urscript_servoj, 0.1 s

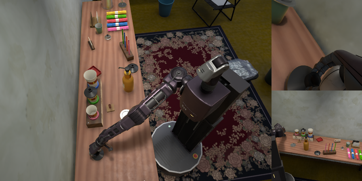R joints 78 -6 146 42 95 15 120, 658 -211 849, 0 0 -100, 99 -12 0, 24, tips 13 19 105, 20 56 105, 5 55 105, -8 35 47, -18 35 42. Torso joints 766. Base. Camera 631 205 2160, -31 -43 -85, -81 59 -1
servoj([1.3670, -0.1021, 2.5398, 0.7301, 1.6578, 0.2558, 2.0908])
rq_move(180)
set_thumb([0.013, 0.019, 0.105])
set_index([0.020, 0.056, 0.105])
set_middle([0.005, 0.055, 0.105])
set_ring([-0.008, 0.035, 0.047])
set_little([-0.018, 0.035, 0.042])
set_torso([0.766])
set_base([0.000, 0.000, 0.0000])

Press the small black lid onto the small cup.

servoj([1.5151, -0.1284, 2.5801, 0.9312, 1.8317, 0.3070, 1.8318])
rq_move(227)
set_thumb([0.014, 0.038, 0.100])
set_index([0.019, 0.047, 0.102])
set_middle([0.005, 0.046, 0.101])
set_ring([-0.009, 0.035, 0.047])
set_little([-0.018, 0.034, 0.043])
